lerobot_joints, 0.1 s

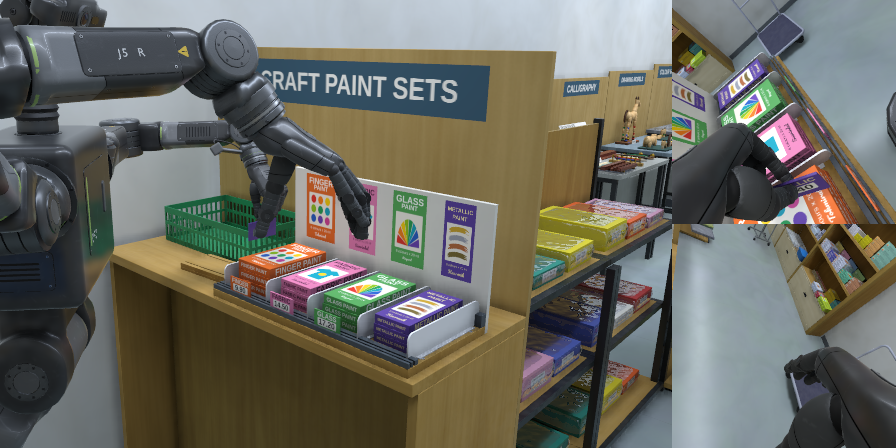R joints 4 121 17 119 106 -61 39, 382 -323 405, 0 0 -100, 100 0 0, 96, tips 15 -12 123, 21 106 124, 4 106 125, -13 107 122, -28 104 102. L joints 75 91 -72 102 110 -72 -43, 360 448 207, -9 11 -99, -61 78 14, 0, tips 15 -41 124, 16 -54 125, 7 -45 63, -10 -43 56, -22 -41 51. Torso joints 378. Base. Camera 291 -1068 613, 16 95 -26, 99 -16 2
{"right_j1.pos": 4.2, "right_j2.pos": 121.2, "right_j3.pos": 17.4, "right_j4.pos": 118.8, "right_j5.pos": 105.7, "right_j6.pos": -61.5, "right_j7.pos": 38.6, "right_grip.pos": 100, "right_thumb_x.pos": 15.0, "right_thumb_y.pos": -12.1, "right_thumb_z.pos": 123.1, "right_index_x.pos": 21.1, "right_index_y.pos": 105.7, "right_index_z.pos": 124.2, "right_middle_x.pos": 4.0, "right_middle_y.pos": 106.3, "right_middle_z.pos": 125.3, "right_ring_x.pos": -12.5, "right_ring_y.pos": 106.7, "right_ring_z.pos": 121.6, "right_little_x.pos": -28.1, "right_little_y.pos": 104.4, "right_little_z.pos": 102.2, "left_j1.pos": 74.9, "left_j2.pos": 90.7, "left_j3.pos": -71.5, "left_j4.pos": 102.5, "left_j5.pos": 109.7, "left_j6.pos": -71.5, "left_j7.pos": -42.6, "left_grip.pos": 0, "left_thumb_x.pos": 15.1, "left_thumb_y.pos": -41.0, "left_thumb_z.pos": 124.3, "left_index_x.pos": 16.5, "left_index_y.pos": -53.9, "left_index_z.pos": 125.3, "left_middle_x.pos": 6.5, "left_middle_y.pos": -45.4, "left_middle_z.pos": 62.9, "left_ring_x.pos": -10.0, "left_ring_y.pos": -43.3, "left_ring_z.pos": 55.7, "left_little_x.pos": -21.7, "left_little_y.pos": -41.3, "left_little_z.pos": 50.8, "t1.pos": 378.4, "forward.pos": 0.0, "left.pos": 0.0, "turn_left.pos": 0.0}

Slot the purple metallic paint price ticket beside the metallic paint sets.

{"right_j1.pos": 3.6, "right_j2.pos": 122.3, "right_j3.pos": 18.3, "right_j4.pos": 119.2, "right_j5.pos": 106.0, "right_j6.pos": -61.1, "right_j7.pos": 39.6, "right_grip.pos": 100, "right_thumb_x.pos": 14.9, "right_thumb_y.pos": -12.0, "right_thumb_z.pos": 123.1, "right_index_x.pos": 21.1, "right_index_y.pos": 105.6, "right_index_z.pos": 124.3, "right_middle_x.pos": 3.9, "right_middle_y.pos": 106.3, "right_middle_z.pos": 125.3, "right_ring_x.pos": -12.6, "right_ring_y.pos": 106.7, "right_ring_z.pos": 121.6, "right_little_x.pos": -28.2, "right_little_y.pos": 104.3, "right_little_z.pos": 102.2, "left_j1.pos": 74.7, "left_j2.pos": 90.9, "left_j3.pos": -71.8, "left_j4.pos": 101.5, "left_j5.pos": 110.2, "left_j6.pos": -71.4, "left_j7.pos": -44.0, "left_grip.pos": 0, "left_thumb_x.pos": 16.3, "left_thumb_y.pos": -52.0, "left_thumb_z.pos": 120.5, "left_index_x.pos": 17.7, "left_index_y.pos": -42.7, "left_index_z.pos": 121.5, "left_middle_x.pos": 6.5, "left_middle_y.pos": -44.5, "left_middle_z.pos": 63.2, "left_ring_x.pos": -10.2, "left_ring_y.pos": -43.6, "left_ring_z.pos": 55.5, "left_little_x.pos": -21.2, "left_little_y.pos": -41.3, "left_little_z.pos": 50.8, "t1.pos": 378.4, "forward.pos": 0.2, "left.pos": -43.9, "turn_left.pos": -2.9}
